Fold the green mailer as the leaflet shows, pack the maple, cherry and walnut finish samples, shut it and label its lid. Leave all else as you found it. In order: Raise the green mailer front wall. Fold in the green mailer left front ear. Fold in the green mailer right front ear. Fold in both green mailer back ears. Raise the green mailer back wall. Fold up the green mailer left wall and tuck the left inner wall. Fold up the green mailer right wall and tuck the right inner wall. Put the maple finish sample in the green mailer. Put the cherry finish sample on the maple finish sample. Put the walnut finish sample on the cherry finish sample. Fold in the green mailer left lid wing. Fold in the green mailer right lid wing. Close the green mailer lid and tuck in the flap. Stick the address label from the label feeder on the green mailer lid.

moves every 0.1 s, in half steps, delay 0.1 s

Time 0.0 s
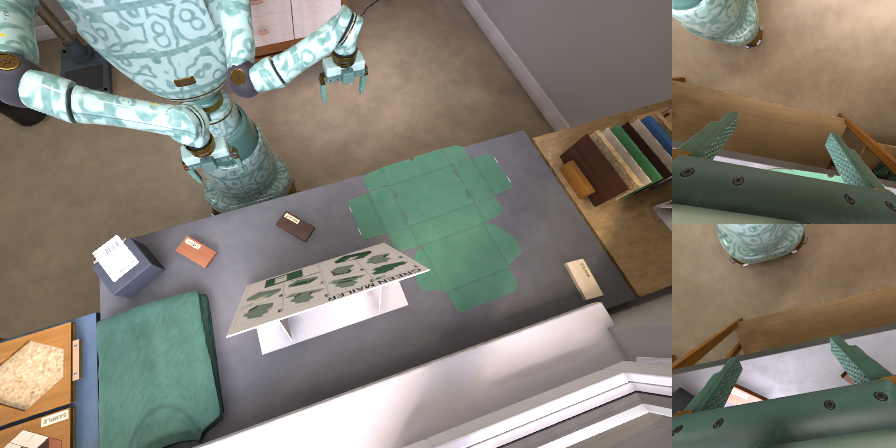C568 R419691365500600500595500531110e352607366 L507682429500600500596500530110e441652415

hold
R501500502
R503500505501500497500
R509502511506500494500
R514506520509502492500e500506500
R520508525512502488500e500504500
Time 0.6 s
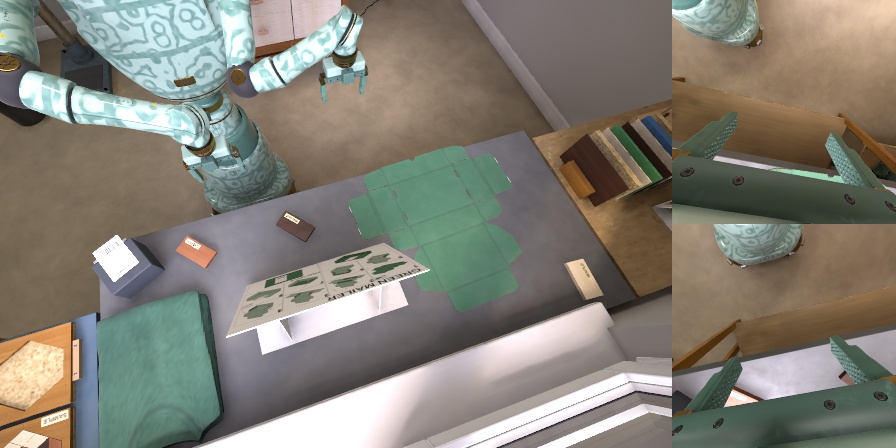C568 R420691366502600502595498531110e352608366 L507682429500600500596500530110e441652415

R529506532513504483500e496508500
R535506539517506478500e496514500 L498498501
R541504545521508476500e496518500
R545502548524510474500e493520500
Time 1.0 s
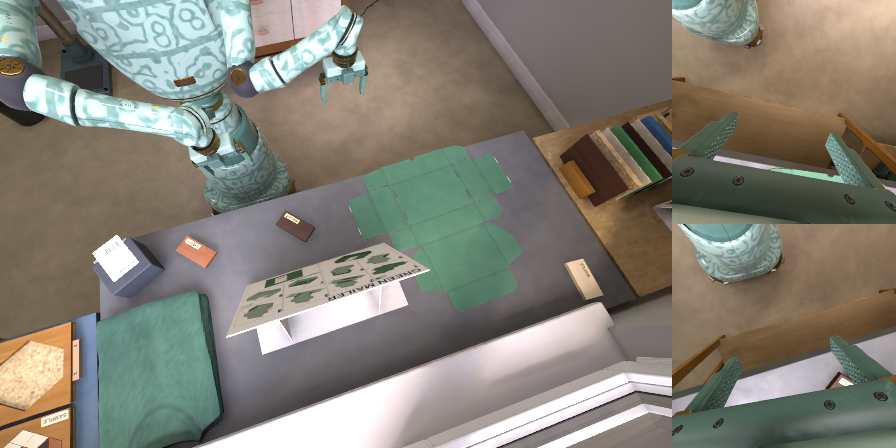C568 R426693373514598513595483527110e351610366 L507682429500600500596500530110e441652415

R552496551528512469500e491520501
R557490552530518465500e491524501
R561482547532522464500e489526502
R564474541534528463500e489528502
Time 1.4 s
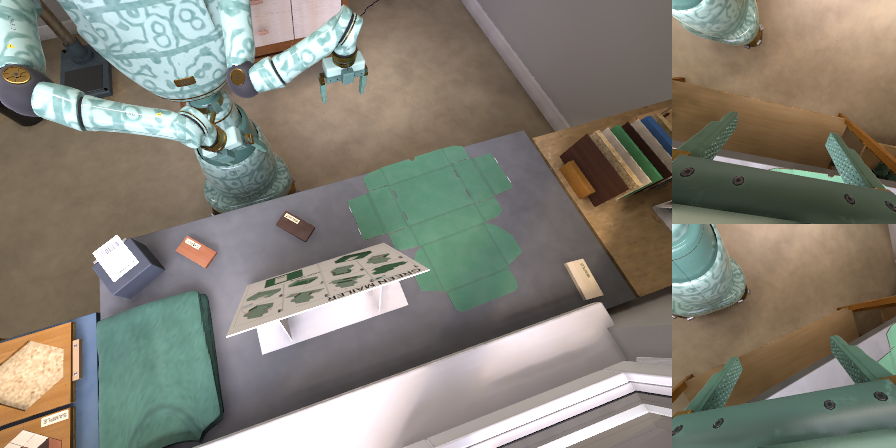C568 R437692385537588529590459511110e350615366 L507682429500600500596500530110e441652415

R565468531536534462500e488530503
R563462520537538461500e486532504
R561458505537544461500e487534506
R556458488538552463500e485536507
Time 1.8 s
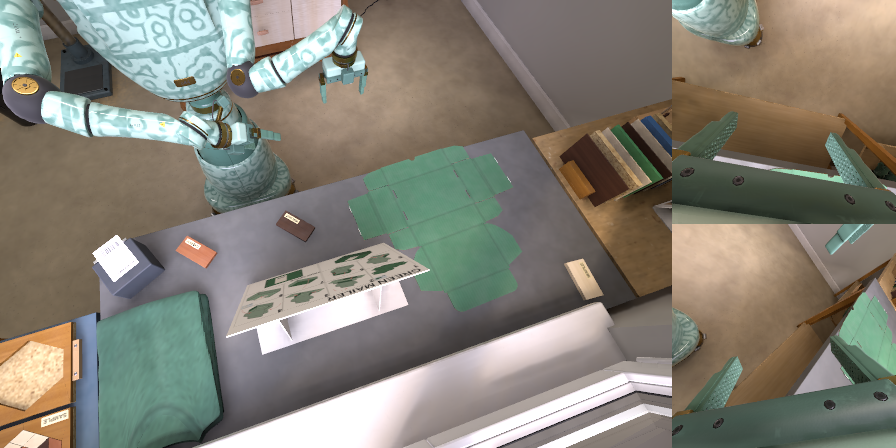C568 R452686392567564537574437476110e349621367 L507682429500600500596500530110e441652415

R547462469539558467500e486538508
R537466450540562469500e485538509
R528464439545568470500e490536511
R523460433556572473500e498532513
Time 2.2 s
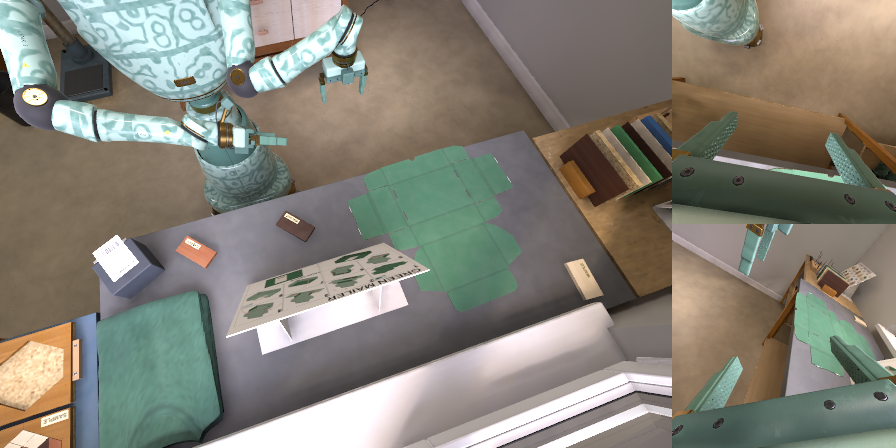C568 R462678387589539522544436437110e346628368 L507682429500600500596500530110e441652415

R517458431563574473500e504530514
R504466430568576473500e508530516
R485482429568576473500e509530518
R469496432566576474500e509530518
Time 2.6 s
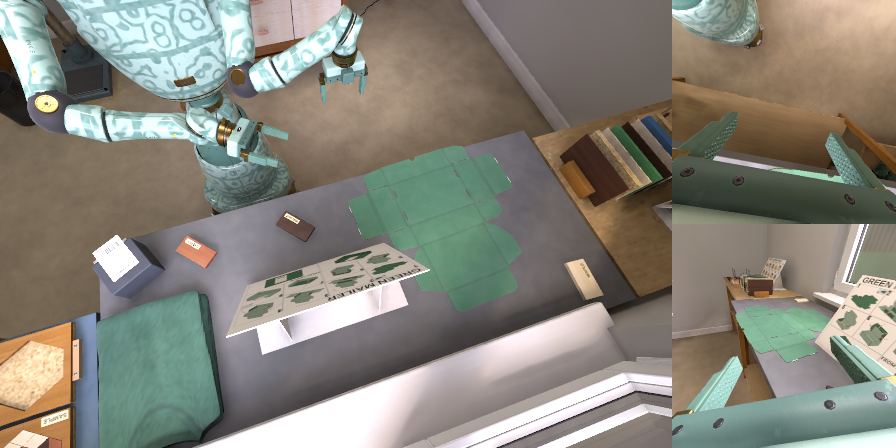C568 R466669370595519477481476405110e346634371 L507682429500600500596500530110e441652415

R455512441564576478500e509530518
R443526452560574483500e510528520
R430536458561574484500e507524519
R416546457563576485500e501518513
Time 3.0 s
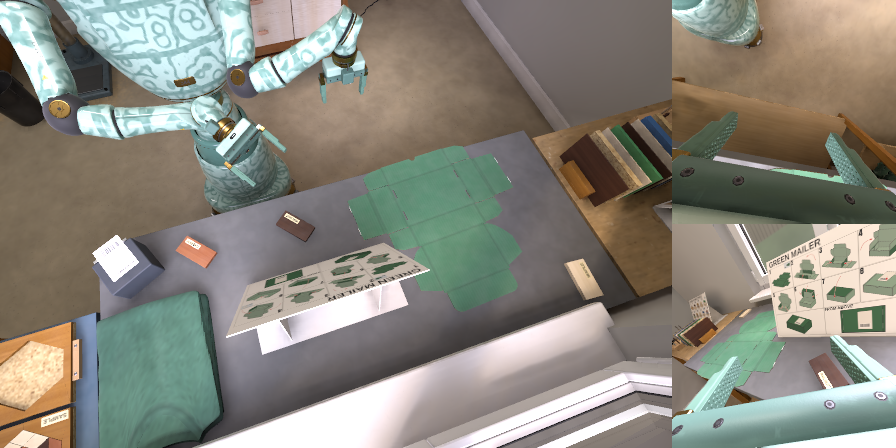C568 R457671357574527438432526431110e348640375 L507682429500600500596500530110e441652415

R408554455565574489500e493510504
R406556456566568493500e486504497
R408552464564564494500e481500492
R415544479561562493500e480496491
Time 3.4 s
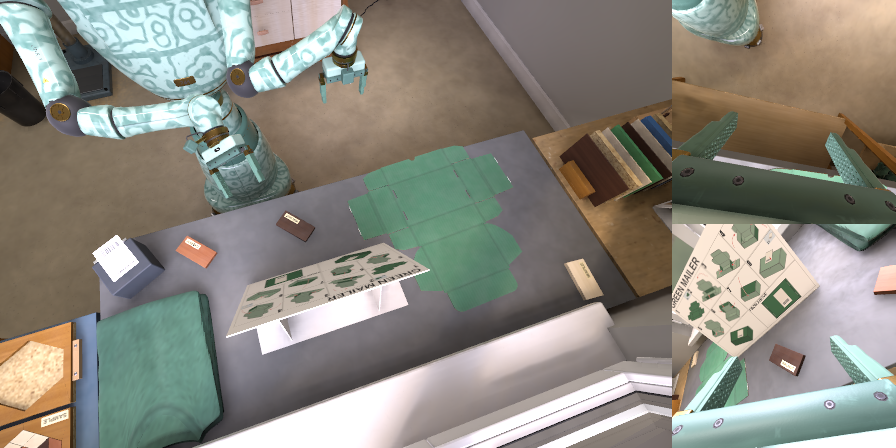C568 R438683347539557428414551495110e346643376 L507682429500600500596500530110e441652415

R420536492555558495500e480496491
R429526503551552495500e479496492
R436520510549548496500e480496494
R444512515546544498500e482496494
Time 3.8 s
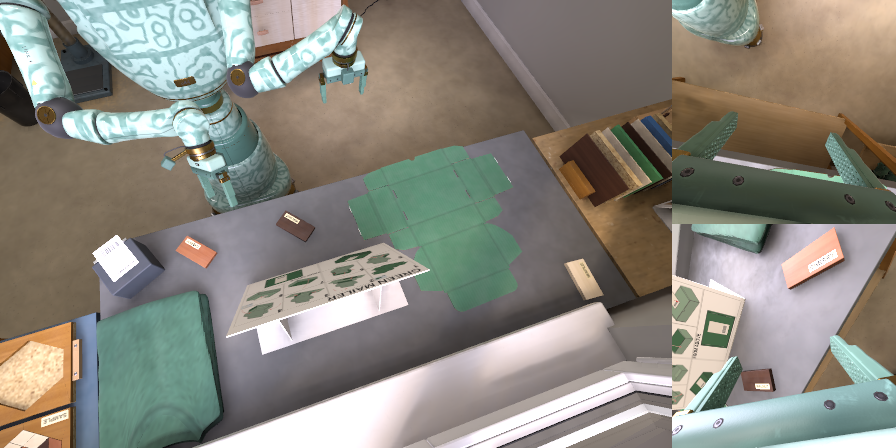C568 R421691345514584447427545552110e341642374 L507682429500600500596500530110e441652415

R453506519541540499500e484496493
R459500520537536499500
R465496519532532499500
R472494519529526499500
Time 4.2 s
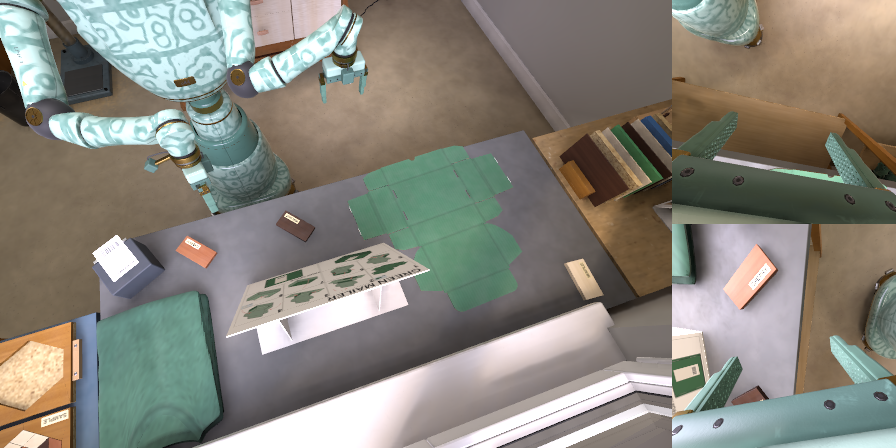C568 R410693348503596473448524582110e336641372 L507682429500600500596500530110e441652415

R475492517525522499500
R480490514522518501500e492498498
R487490513519514500500e496500500
R490492511513512499500e495500499
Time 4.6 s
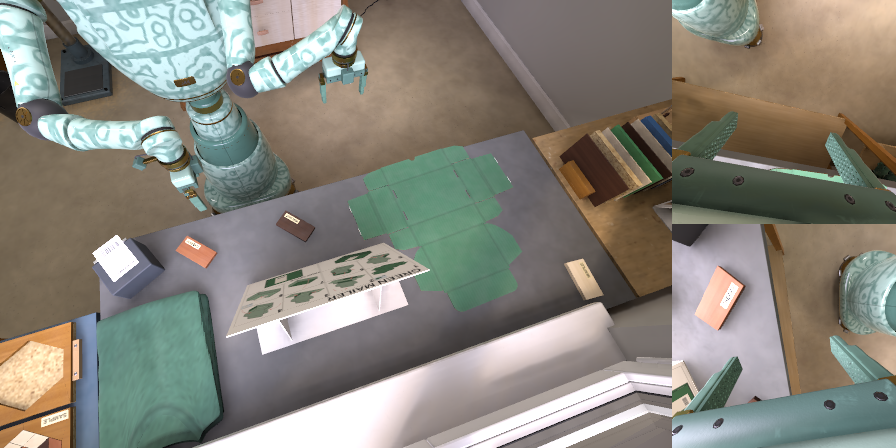C568 R405691352500600490462509592110e334640371 L507682429500600500596500530110e441652415

R492494507509508499500e495500499
R495498503505504501500
R497498502
hold
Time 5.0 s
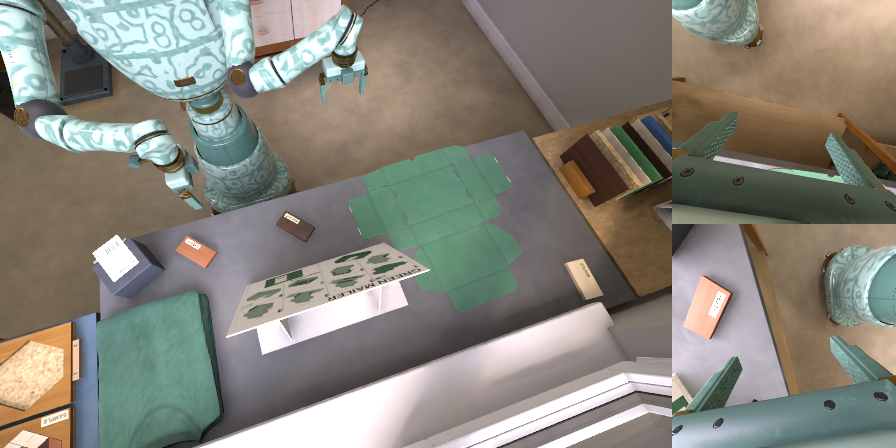C568 R403690353500600500470500595110e333640371 L507682429500600500596500530110e441652415

hold
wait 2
L501498502500502500500
L502498503502506499500
L505498504501510497500
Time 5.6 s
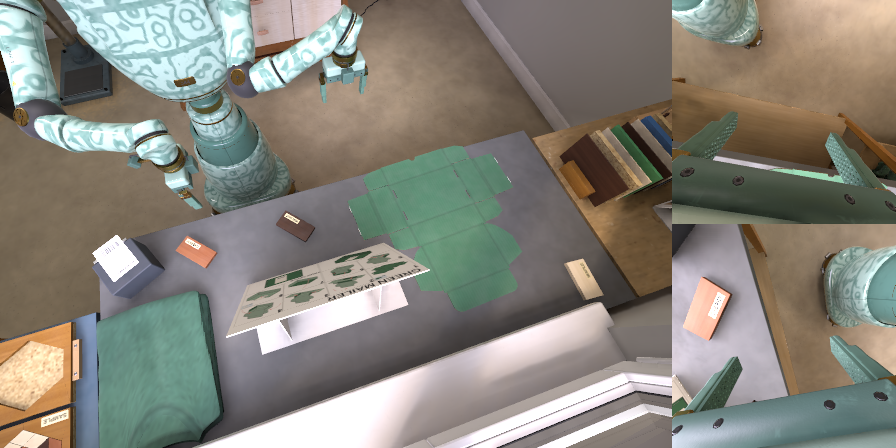C568 R403690354500600500470500595110e333640371 L507682429500600500596500529110e441652415

L506498506502514496500
L508498509504518495500e502512511
L511498510504522495500e504514514
L511496510506526494500e503512512
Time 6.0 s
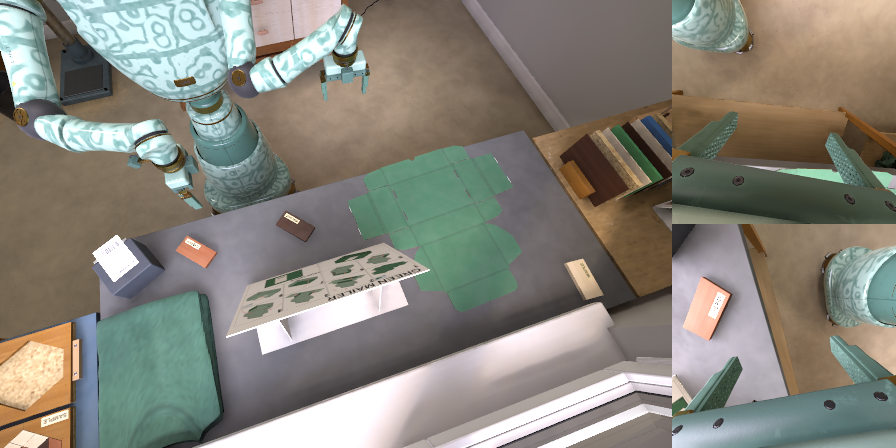C568 R403690353500600500470500595110e333640371 L508681430503600502598497519110e441653416

L512494512508530493500e501514513
L513496513508534493500e502516515
L514494512508538493500e503516517
L517494513511544491500e504518519
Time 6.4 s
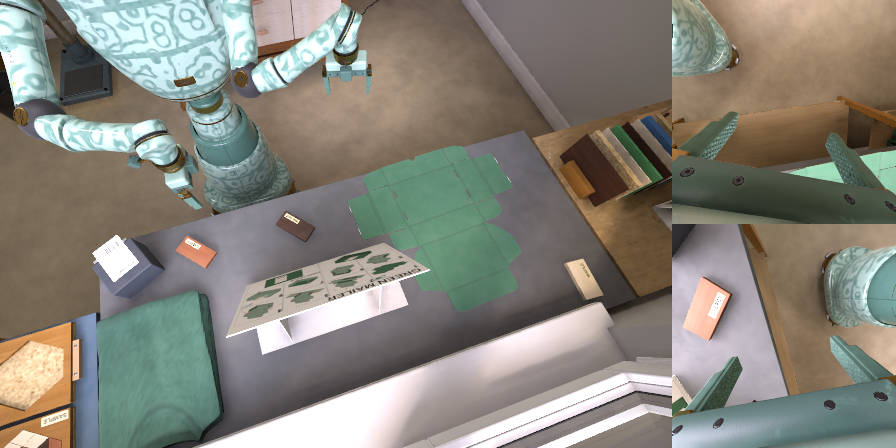C568 R403690354500600500470500595110e333640371 L511681433508599506600492495110e442656419

L518492515514548492500e505520520
R500500500 L518492515516550492500e504520523
L519490512516554492500e504520526
L520490514519560493500e505522527
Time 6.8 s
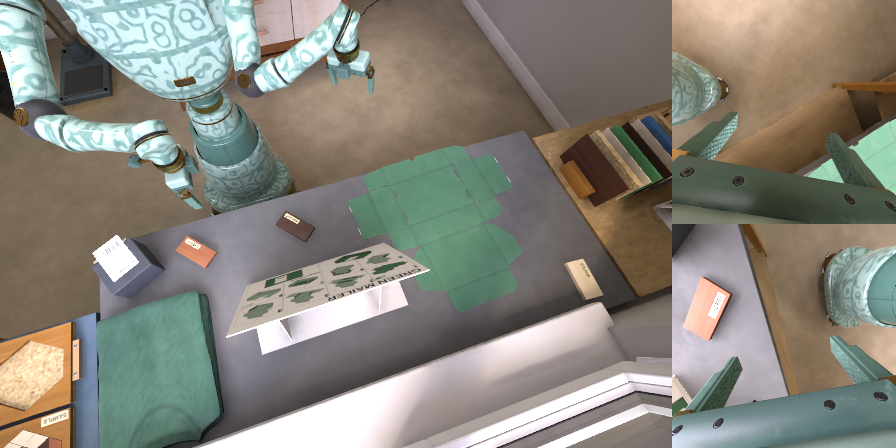C568 R403690353500600500470500595110e333640371 L516679436519598512588489454110e443660423

L520490514522562494500e504524530
L519488512526566493500e503524533
L518488510530570496500e503524533
L519488508533572497500e506524536
